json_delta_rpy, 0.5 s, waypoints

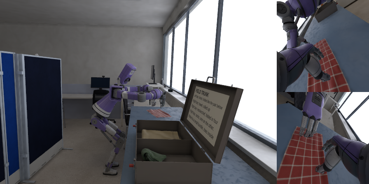R 617 -86 95, 0 1 -100, 20 98 1, 65, tips 15 7 124, 21 87 125, 4 87 125, -13 87 122. L 503 14 93, 0 1 -100, -35 94 0, 65, tips 15 -7 124, 21 -87 125, 4 -87 125, -13 -87 122. Base. Camera 307 -2293 543, 1 99 -12, 100 -1 3

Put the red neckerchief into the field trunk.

{"right": {"position": {"x": -6.9, "y": 33.4, "z": -12.2}, "rotation": {"roll": -0.3, "pitch": 0.1, "yaw": 16.8}, "thumb": {"thumb_x": 0.1, "thumb_y": 0.7, "thumb_z": 0.0}, "index": {"index_x": 0.0, "index_y": 0.2, "index_z": 0.0}, "middle": {"middle_x": 0.0, "middle_y": 0.2, "middle_z": 0.0}, "ring": {"ring_x": 0.0, "ring_y": 0.2, "ring_z": 0.0}}, "left": {"position": {"x": -27.5, "y": -35.5, "z": -10.6}, "rotation": {"roll": -0.2, "pitch": 0.2, "yaw": -15.0}, "thumb": {"thumb_x": 0.1, "thumb_y": -0.1, "thumb_z": 0.0}, "index": {"index_x": 0.0, "index_y": -0.2, "index_z": 0.0}, "middle": {"middle_x": 0.0, "middle_y": 0.7, "middle_z": 0.1}, "ring": {"ring_x": 0.0, "ring_y": -0.2, "ring_z": 0.0}}, "base": {"forward": 0.0, "left": -0.1, "turn_left": 0.0}}
